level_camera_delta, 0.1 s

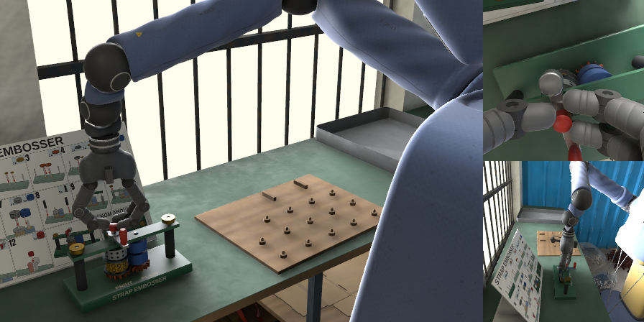R -269 623 1091, 1 100 -1, 96 0 28, 8, tips 0 -18 158, 15 8 159, -15 16 160. Camera 1581, 0 40 92, 100 0 0

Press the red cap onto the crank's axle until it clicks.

R500506500500500500498t500501500i500500500m500498499
